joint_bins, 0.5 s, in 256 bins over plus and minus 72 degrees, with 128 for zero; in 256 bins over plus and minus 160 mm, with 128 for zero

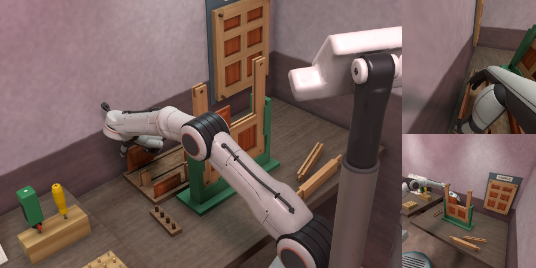R joints 12 58 56 -67 65 117, 850 -311 117, 47 -13 -87, -35 -94 -5, 106, tips 21 3 176, 33 131 177, 9 129 178, -14 58 86, -31 57 78. Torso joints 430. Base. Camera -205 745 1133, 49 -67 -55, -83 -56 -5

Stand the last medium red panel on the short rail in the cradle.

141 115 124 145 133 84 171 128 128 128 128 129 127 128 128 128 128 128 130 128 127 129 128 128 128 128
